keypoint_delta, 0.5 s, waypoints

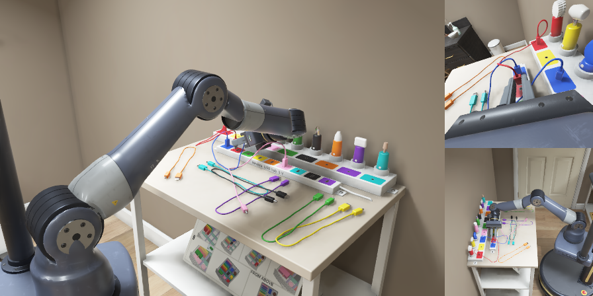R 49 429 1126, -64 47 61, 70 1 72, 15. Base. Camera 481, 0 37 93, 100 0 0

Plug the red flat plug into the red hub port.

R507502494510502510490502489 B500501500
